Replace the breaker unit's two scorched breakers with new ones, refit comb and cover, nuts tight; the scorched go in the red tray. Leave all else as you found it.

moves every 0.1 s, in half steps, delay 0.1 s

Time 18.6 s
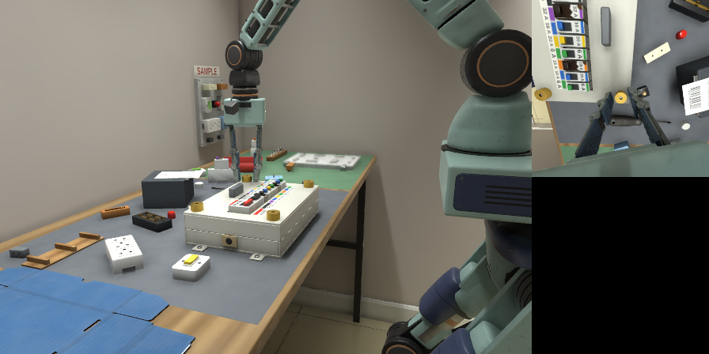C514 R483557495499600500401499515034e537432453

R500500500500616500500
R500498500500618500500
R500500500500618500500e484508474
R500500502500614502500
R500500502500596502500
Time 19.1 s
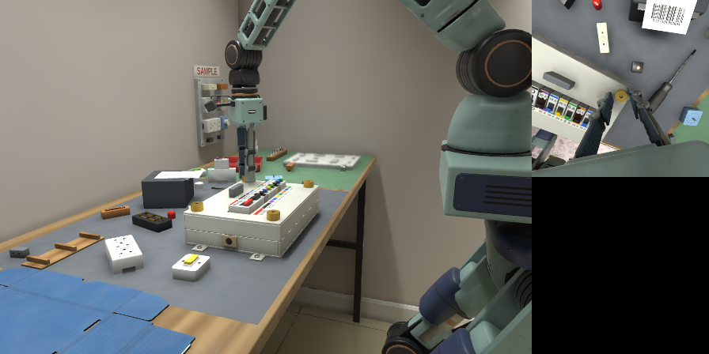C514 R483557495500600500470500595034e532435445

R500500500500572500478
R500500500500540500500
hold
hold
hold
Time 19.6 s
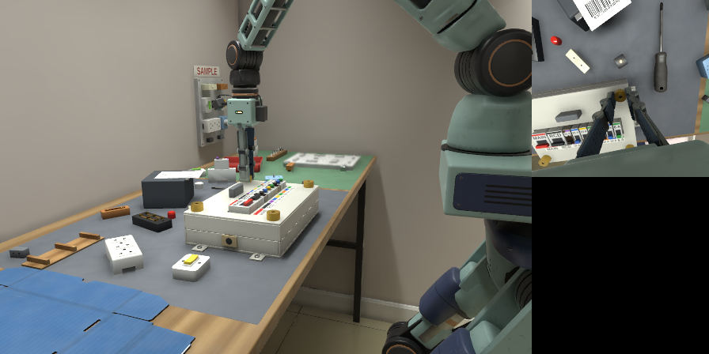C514 R483557495499600500524500597024e530436441

hold
R500500498500494498500
R500500498500468498500
R502500498500436498500
R502500498500408500500
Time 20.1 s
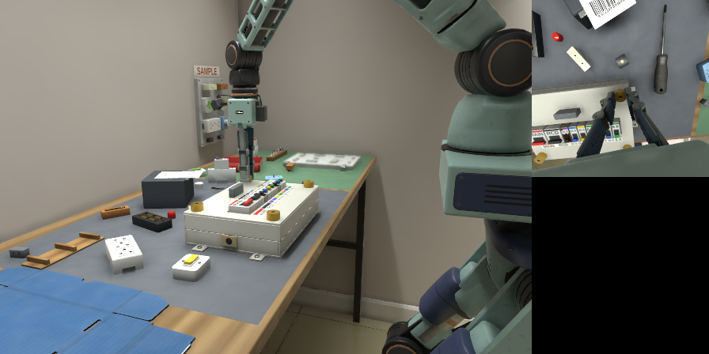C514 R483557495500600500515500599023e530436441

R502500498500390500500
R502500498500384500500
R502500498500380498500
R502500498500380498500
R502500498500380500500
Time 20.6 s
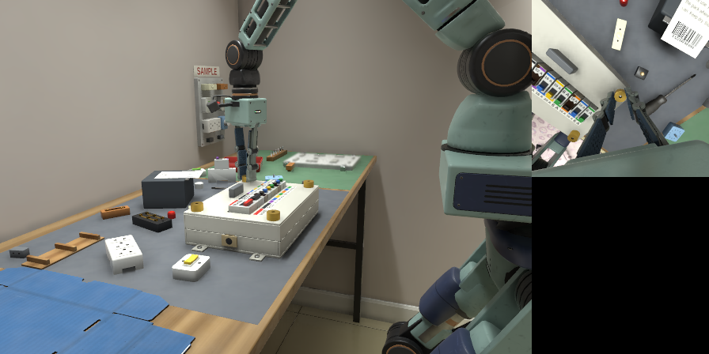C514 R483557496500600500425500567023e535433449

R502500498500380500500
R500500498500380500500
R500500498500382498500
R500502498500382498500
R500502498500382498500
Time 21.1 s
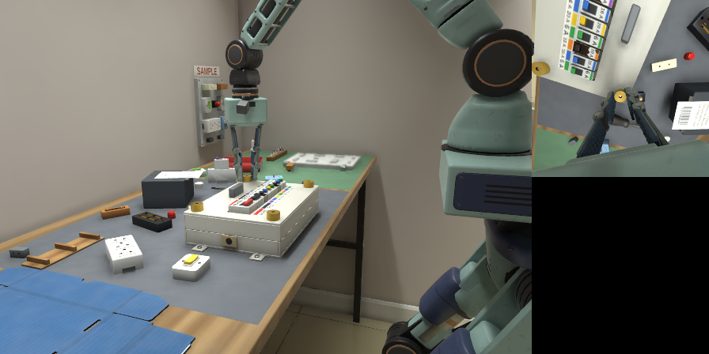C514 R483557496499600501407500463023e540431458

R500502498500380498500
R500502498500382498500
R499502496500382498500
R499502496500382500500
R499502496500380500500
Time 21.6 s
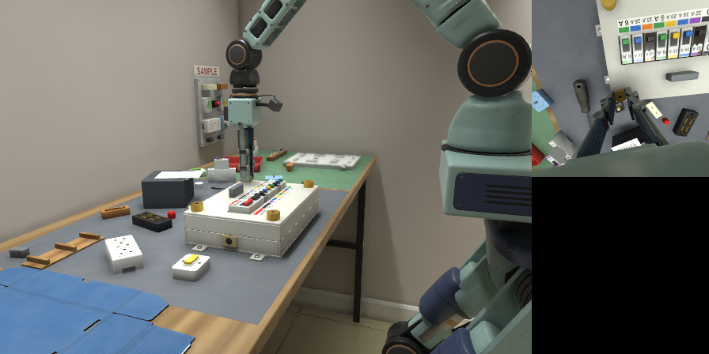C514 R483557496500600501491501400023e545432467

R499502496500382500500
R499502496500380500500
R499502496500382500500
R499502496500382500500
R499502496498382500500
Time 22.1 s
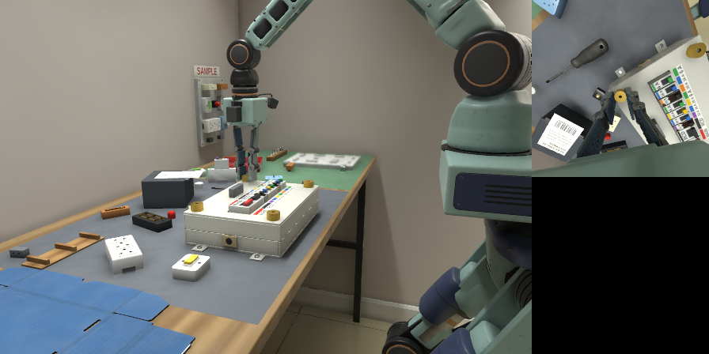C514 R483557496500600501579501439023e550434476

R499500496498382500500
R499500496498382500500
R499500496498380500500
R499500496498384500500
R499500496500386500500
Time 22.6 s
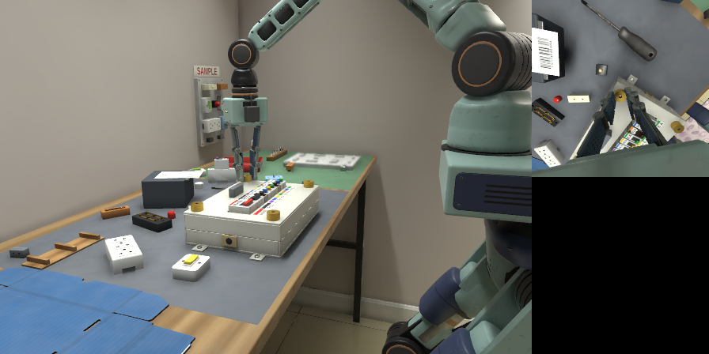C514 R483557497500600501584500554023e555437485

R499500496500402500500
R501500496498428500500
R499500496498460500500
hold
hold
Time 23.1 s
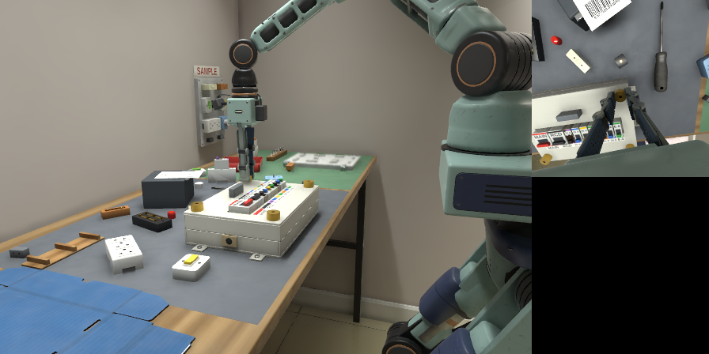C514 R483557497500600501525499597023e558441491

R501500496498500500511
hold
hold
R500502500
R500502500500506500500
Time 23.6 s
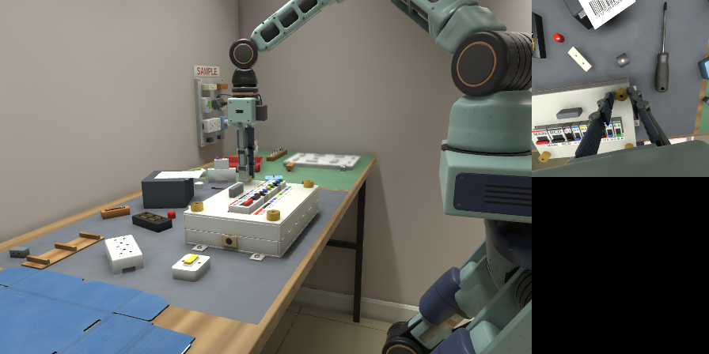C514 R484557496500600500522500597034e558441491

R500500500500532500500
R500500500500564500500
R500500500500592500500
R500500500500608500500
R500500500500614498500
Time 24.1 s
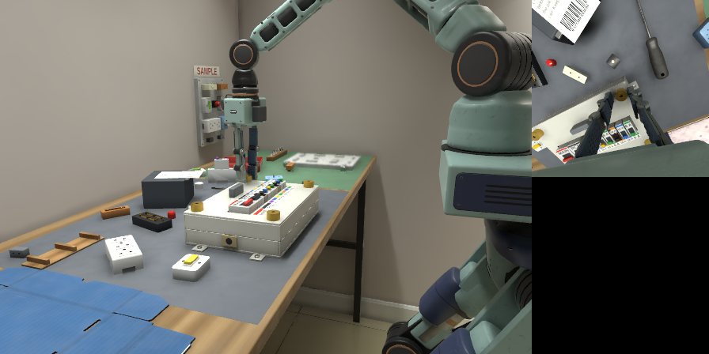C514 R484557496499600500562500578034e557439488

R500500500500616498500
R498500500500618500500
R500498500500616500500
R500498500500616498500
R500500500500616498500
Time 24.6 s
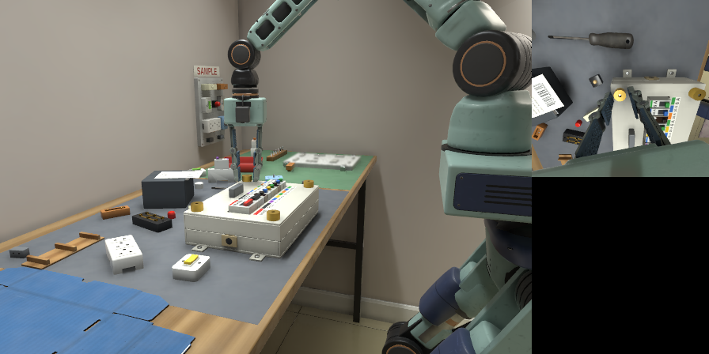C514 R483557496499600500598501480034e551434478

R500502500500616500500
R500500502500620500500
R500498500500618500500
R500500500500614500500e486496474
R500500500500616498500
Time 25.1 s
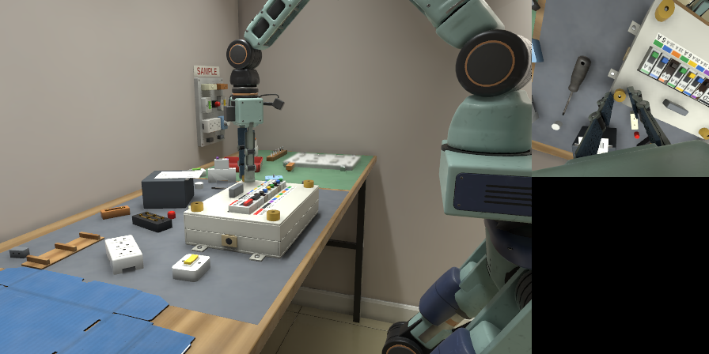C514 R483557496499600500536500407034e546432469

R500500502500620498500
R500500500500618500500
R502500500500616500500
R500500500500616500500
R500500498500616500500
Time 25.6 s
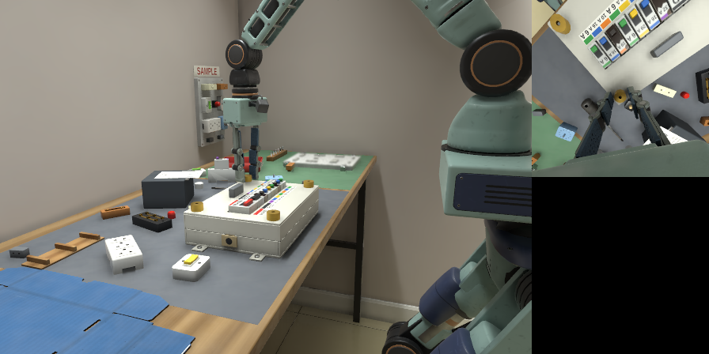C514 R483557496500600500425500434034e542432461

R500500500500616500500
R500500500500616500500
R500500500500618500500
R500500500500618500500
R500500500502616500500
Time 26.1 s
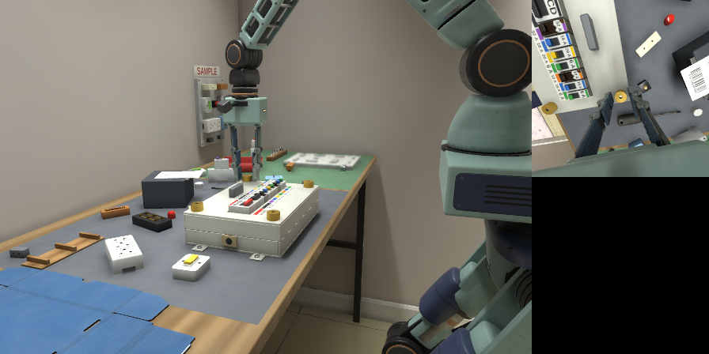C514 R483557495499600500404500527034e537433452

R500500500502618500500
R500500500500616500500
R500500502500614500500
R500500500500596502500
R500500498500572502478
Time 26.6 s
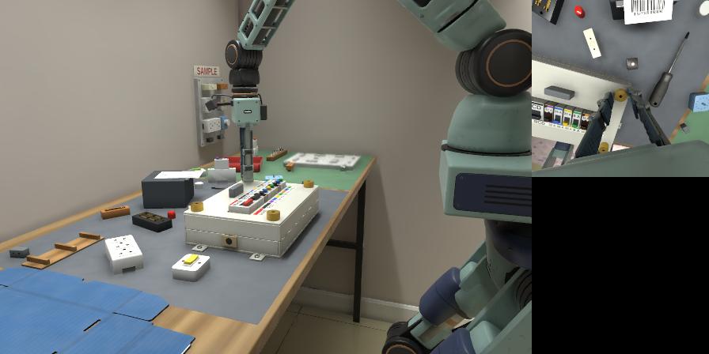C514 R483557495500600500490500600034e531436443

R500500500500540500500
hold
hold
R500500498
hold
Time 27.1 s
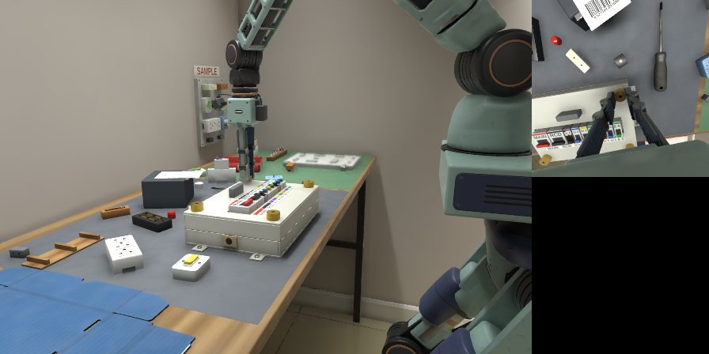C514 R483557495500600500524500597024e529437440

R500500498500494500500
R500500498500468500500
R500500498500436500500
R500500498500408500500
R500500498500388498500
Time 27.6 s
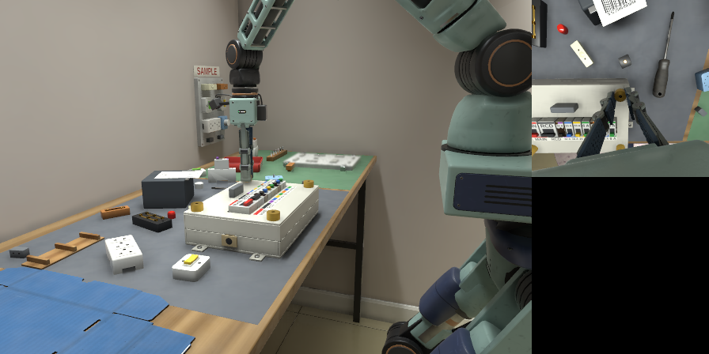C514 R483557495499600500501500600023e531436442

R500500498500382498500
R500500498500382500500
R500500498500382500500
R500500498500378500500
R500500498498382500500
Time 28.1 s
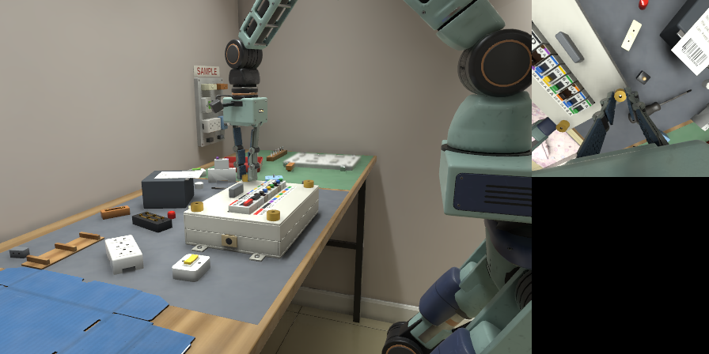C514 R483557496500600501412499548023e536433450

R500500498498380498500
R500500498500382498500
R500500498500382500500
R500500498500380500500
R500500498500380498500
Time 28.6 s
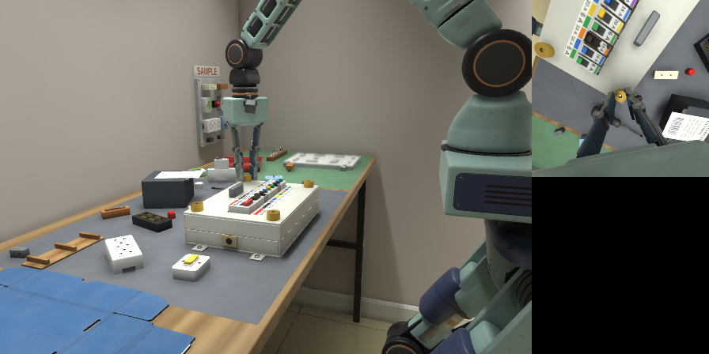C514 R483556496499600501417500444023e541431459

R500500498500384498500
R500500498500382498500
R500502498500384500500
R500502498500382500500
R500500498500382500500
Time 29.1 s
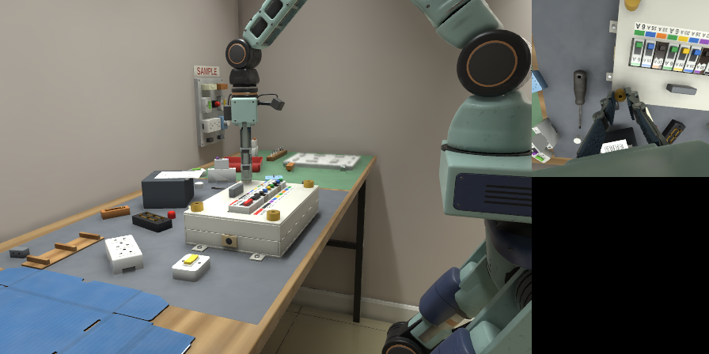C514 R483556496500600500514501401023e546432468

R500500498500382500500
R500500498500382500500
R500500498500380500500
R500500498500382500500
R500500498500382502500
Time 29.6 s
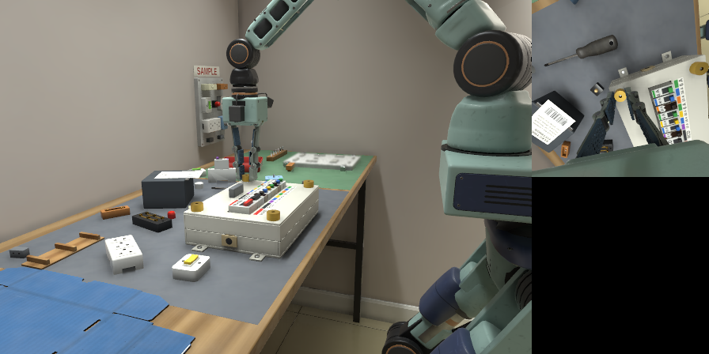C514 R483556496500600501595500468023e551434477

R500500498498382502500e525518543
R500500498498382500500
R500500498498384500500
R500500498498388502500
R498500498498404502500
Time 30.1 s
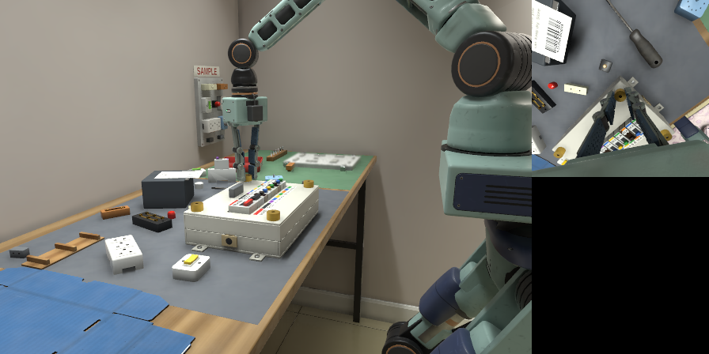C514 R483556497500600501578499563023e556438487

R498500498498430500500
R498500498498460500500
hold
hold
R498500498498500502511
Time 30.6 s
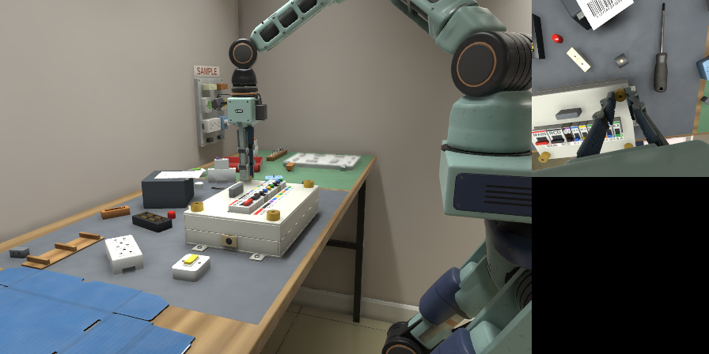C514 R484556497500600501523499597023e558441491

hold
R500500498500502500500
hold
R502502500500506500500
R500502502498532500500
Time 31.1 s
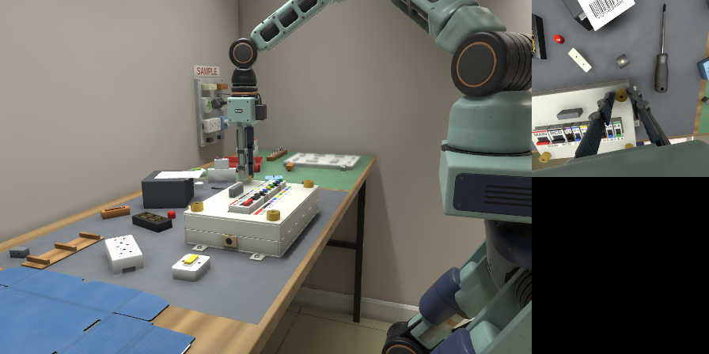C514 R483556496499600501523499597034e558441491

R500500500498564500500
R500500500500590498500
R500500500500608498500
R500500500500618498500
R500498500500618500500
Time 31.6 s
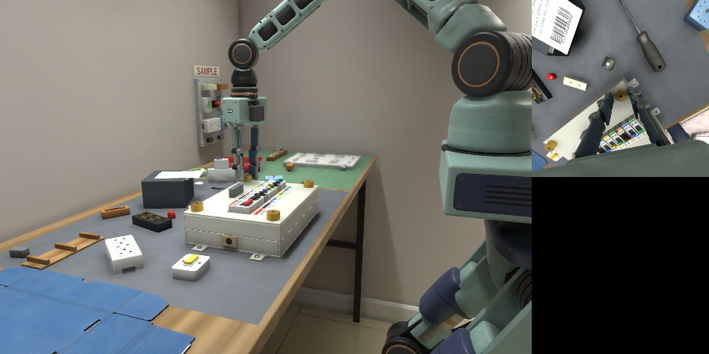C514 R483557496500600500577500564034e556438486

R500500500500618500500
R500500500500616498500
R500500500500620498500
R500500500502618500500
R502500500500620500500
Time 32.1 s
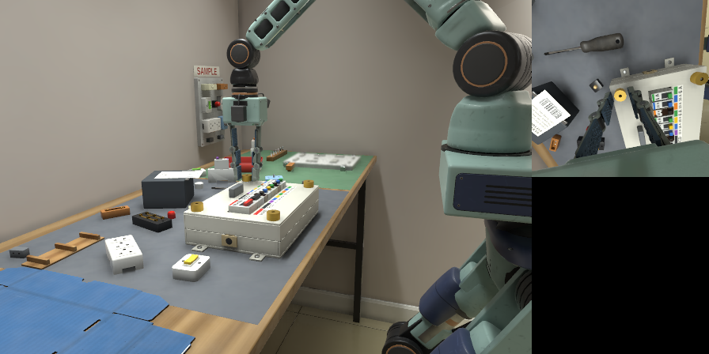C514 R483556496500600500596500471034e551434476

R500500500500616500500
R500500500500616498500
R500500500500614498500e484498476
R500500500500618500500
R500500502500620500500
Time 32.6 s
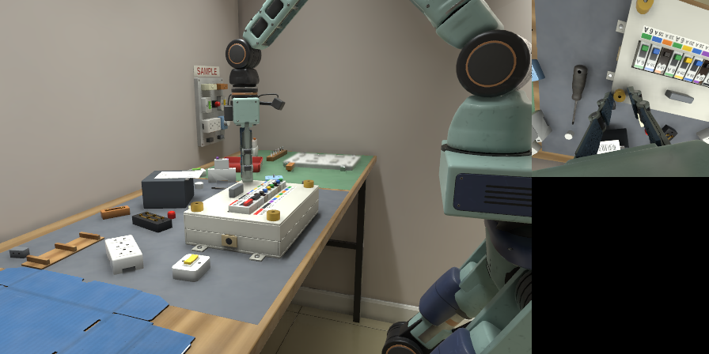C514 R483556496500600500506500400034e546432468

R500500498500616500500
R500500500500616500500
R500500500500616500500
R500500500500618500500
R500500500500618500500
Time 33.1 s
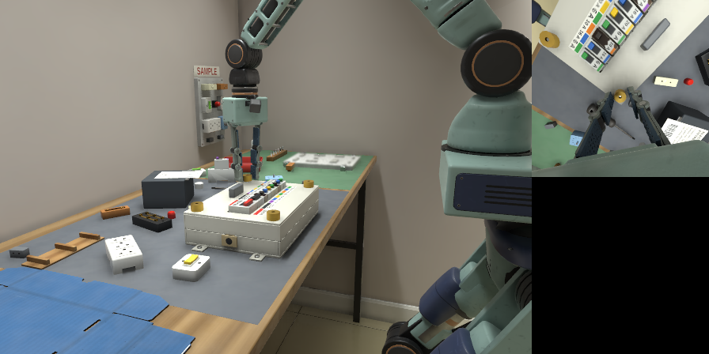C514 R483557496500600500413500451034e541432459

R502500500500616500500
R500500500500620500500
R500500500500618500500
R500500500500616500500
R502502500500618500500
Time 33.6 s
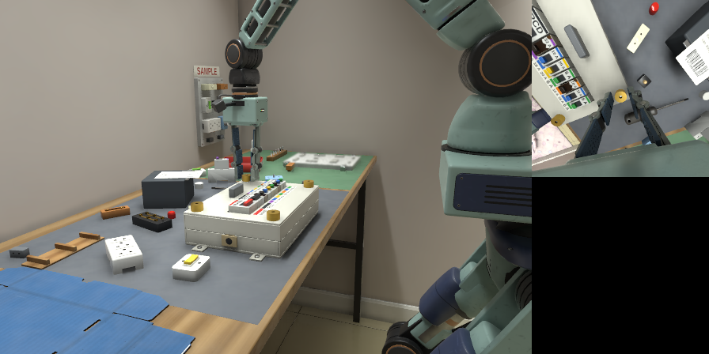C514 R483556495500600500417500556034e536433450

R500500500500618500500
R500500500502612500500
R500500500502594500500
R500500498500572500478
R500500500500538500500
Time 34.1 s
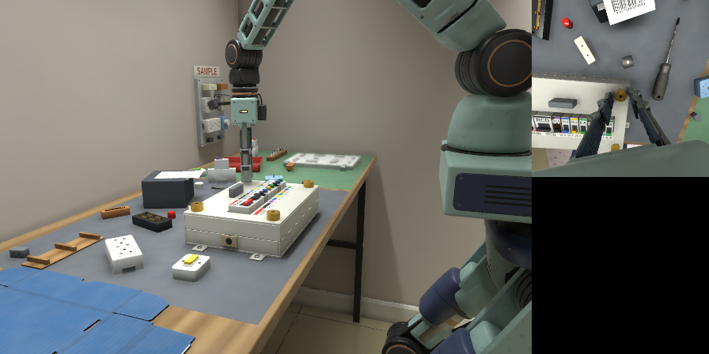C514 R483557495500600500500500600034e530436441

hold
R500500500
R500500498500500500500
hold
R500500498500494500500
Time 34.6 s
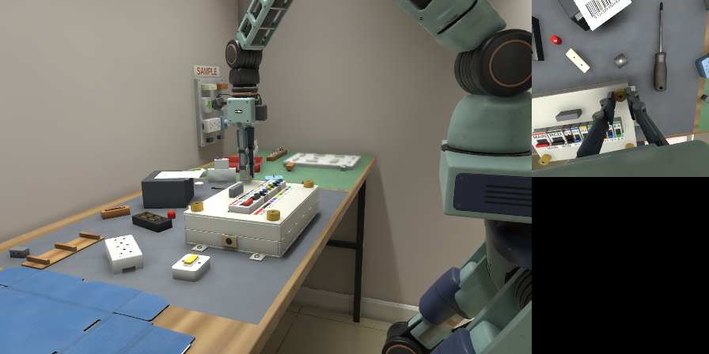C514 R483557495500600500524500597023e530437440

R500500498500468500500
R500500498500436500500
R500500498500408500500
R500500498500390500500
R500500498500380498500
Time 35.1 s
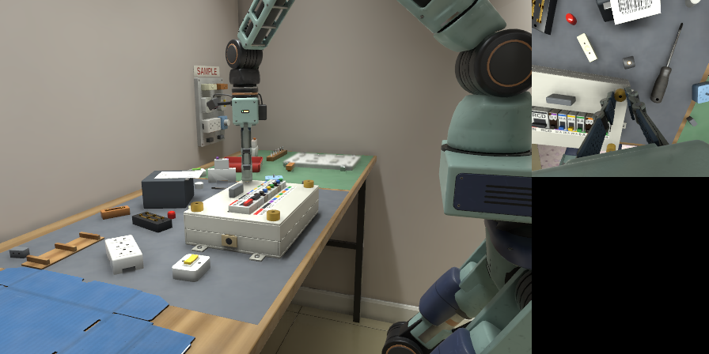C514 R483557496500600500493500600023e532435443

R500500498500380498500
R500500498500382500500
R500500498498378500500
R500500498498380498500
R500500498500380500500
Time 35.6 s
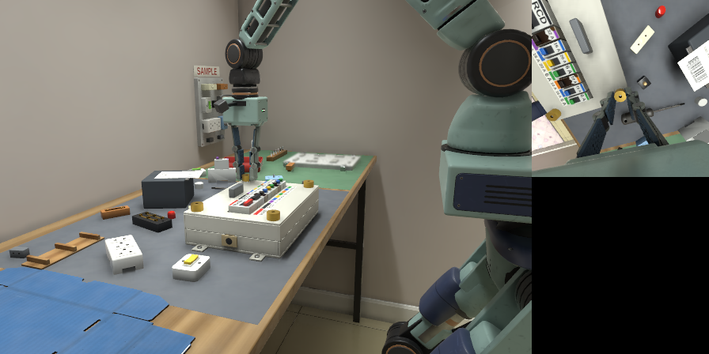C514 R483556496500600501404499528023e537432452

R500500498500382498500
R500500498500384498500
R502500498498384498500
R502500498498384498500
R502500498500382500500
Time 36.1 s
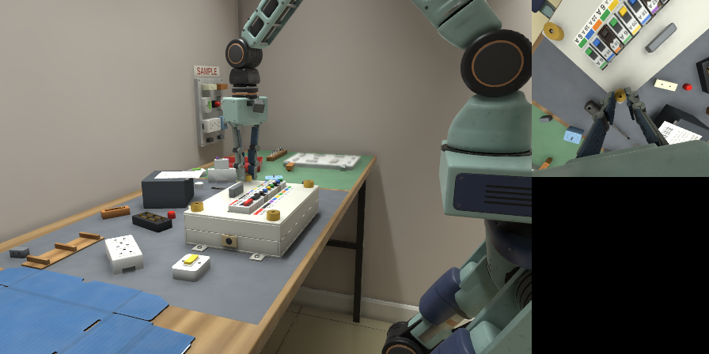C514 R483556496499600501432500426023e542431461

R502500498500380500500
R502500498500380498500
R502500498500384498500
R502500498500382500500
R502500498500382500500
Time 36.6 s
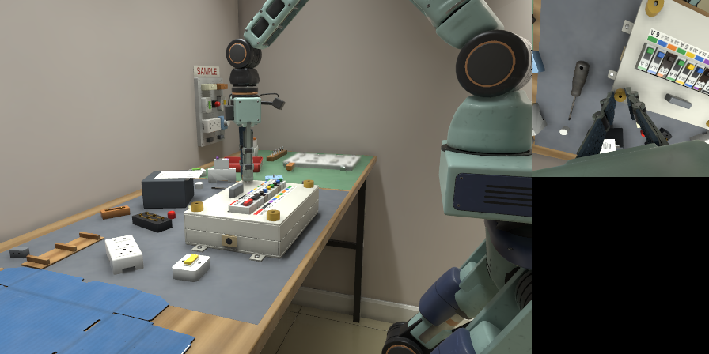C514 R483556496500600500536500407023e547432470

R500500498500384500500
R500500498500384500500
R500500498500382500500
R500500498500382500500
R500500500500384502500
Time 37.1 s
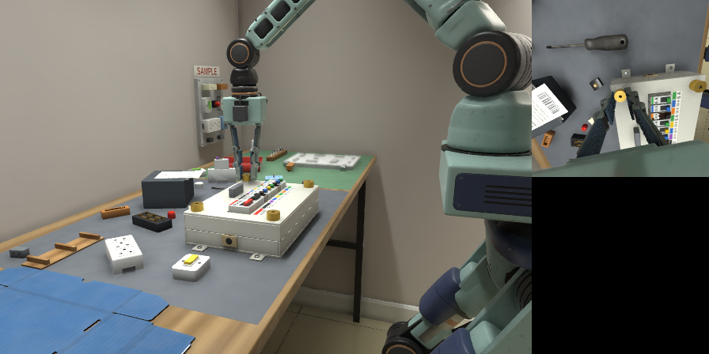C514 R483556496500600500598500480023e552435479

R500498500498382502500
R500498498498382500500
R500498498500384502500
R500498498498404502500
R500498498498430500500
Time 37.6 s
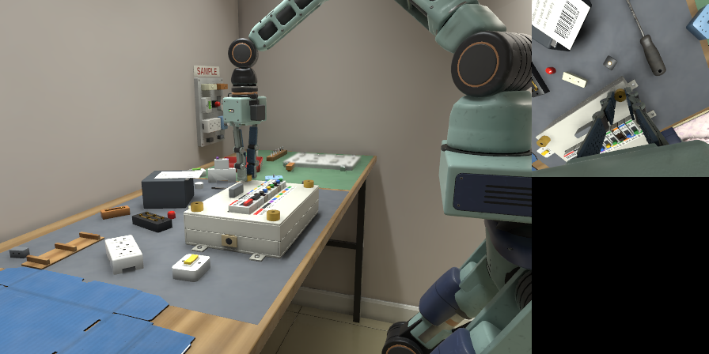C514 R484556497500600501562499578023e557439488

R500496498498462500500
R500492498
R500490498
R500488498
R500486498
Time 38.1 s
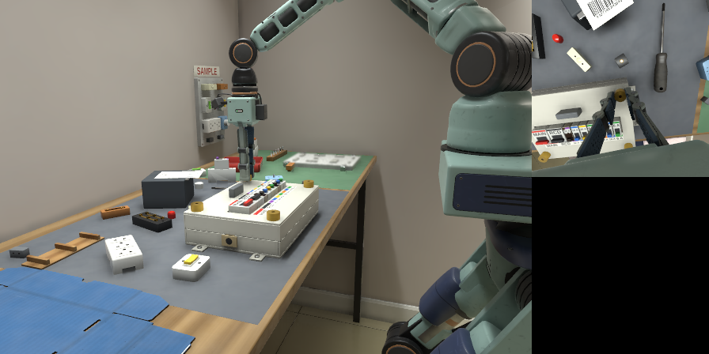C514 R484556497500600501523499597023e558441491

hold
hold
R500486498500500502511
hold
hold
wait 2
